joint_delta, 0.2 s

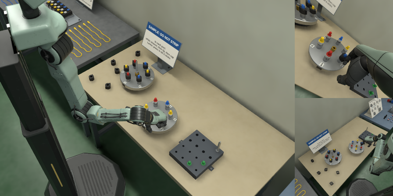R joints 46 3 116 33 -98 -53, 454 -217 980, 1 0 -100, 95 30 1, 28, tips 19 23 149, 19 88 149, 8 52 89, -13 49 79. Torso joints 768. Base. Camera 41 -1093 2328, 25 60 -75, 92 -39 0

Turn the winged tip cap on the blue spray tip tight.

R481475526490501513499t500500500i500498500m500500499r500500500 B500500500
